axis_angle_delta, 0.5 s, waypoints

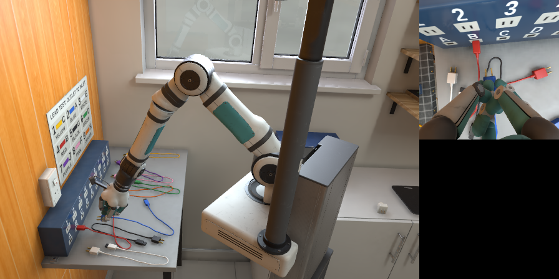R 572 268 76, 36 30 -88, -29 -86 -41, 18, tips 0 24 108, -22 10 82, 14 11 145, 4 -8 129, -14 -5 144. Base. Camera -285 825 944, 51 -71 -48, -80 -60 5

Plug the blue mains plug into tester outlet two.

position: -0.2 1.5 2.4; rotation: -0.84 -0.50 0.20 4.8; gripper: 1.4; thumb: 0.0 0.4 -0.8; index: 0.3 -0.3 1.2; middle: -1.5 -1.1 -1.0; ring: 0.5 -0.4 -0.7; little: 1.8 0.9 -1.3
base: 0.0 0.0 0.0
